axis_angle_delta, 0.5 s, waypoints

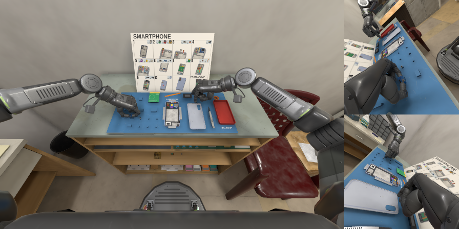R 506 -118 64, 9 33 -94, 24 91 34, 0, tips 21 45 80, 17 48 124, 6 44 75, -10 40 66, -23 39 60. L 444 197 13, 0 -2 -100, -8 100 -2, 5, tips 17 -29 106, 19 -53 107, 6 -44 66, -10 -41 59, -22 -41 54. Base. Head 0 50. Camera 89 1 494, 61 0 -79, 0 -100 0

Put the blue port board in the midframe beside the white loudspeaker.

right position: 0.0 0.0 0.0; rotation: 0.97 -0.24 0.06 0.1; thumb: 0.0 0.0 0.0; index: 0.0 0.0 0.1; middle: 0.0 -0.1 0.0; ring: 0.0 0.0 0.0; little: 0.0 0.0 0.0
left position: 0.0 0.0 0.0; rotation: -0.81 0.35 -0.47 0.1; gripper: 0.1; thumb: 0.0 -0.3 -0.1; index: 0.0 0.2 0.0; middle: 0.0 0.0 0.0; ring: 0.0 0.0 0.0; little: 0.1 0.0 0.0
base: 0.0 0.0 0.0
head: -0.1 -0.1
